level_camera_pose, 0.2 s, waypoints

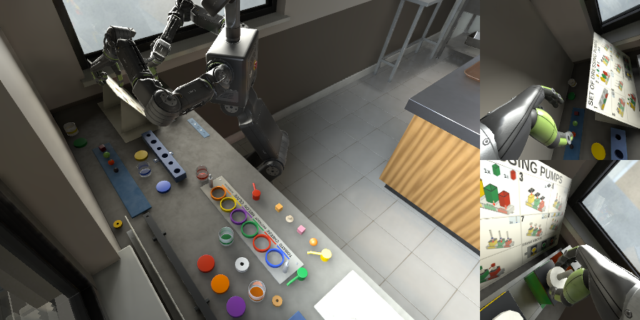R -452 814 1323, 0 100 2, -88 -1 48, 39, tips 15 20 124, 24 73 125, 6 74 125, -10 43 56, -22 42 51. L -493 616 983, -1 100 0, 97 1 -23, 59, tips 15 -10 124, 24 -84 126, 7 -84 125, -10 -40 66, -21 -39 59. Base. Camera 962, 0 73 68, 100 -1 0
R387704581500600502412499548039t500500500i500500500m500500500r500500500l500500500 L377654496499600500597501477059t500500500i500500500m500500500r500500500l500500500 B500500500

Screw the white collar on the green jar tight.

R387704581501600503443498582024t502525494i499486497m500487496r500499500 Li500499500l499500500
